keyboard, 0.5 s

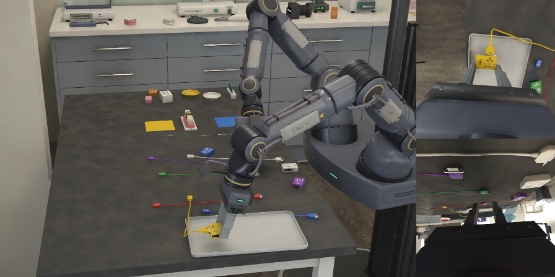R 147 741 1546, 4 64 -76, 100 0 5, 32. L 41 747 1162, -25 97 -3, -13 0 99, 44. Camera 1616, 0 41 91, 100 -1 0

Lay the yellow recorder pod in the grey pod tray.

R> d1 f31 s18 x9 L> f26 x10
